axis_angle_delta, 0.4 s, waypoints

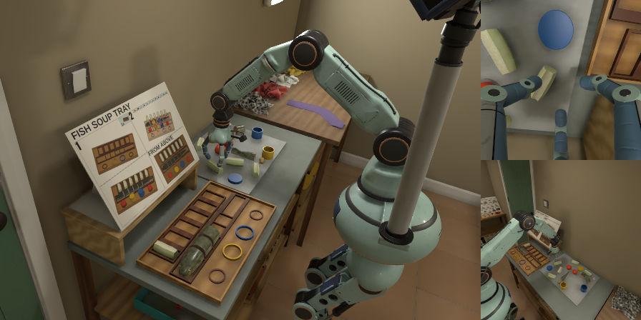R 555 -6 96, 0 1 -100, 40 92 1, 58, tips 0 -37 147, 32 18 146, -32 18 147. Base. Camera 90 1057 885, 27 -78 -56, -91 -40 11

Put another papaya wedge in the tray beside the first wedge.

position: 2.6 -2.7 -3.3; rotation: -0.22 -0.14 0.96 1.8; thumb: 0.0 0.0 0.0; index: 0.0 0.0 0.0; middle: 0.0 0.0 0.0
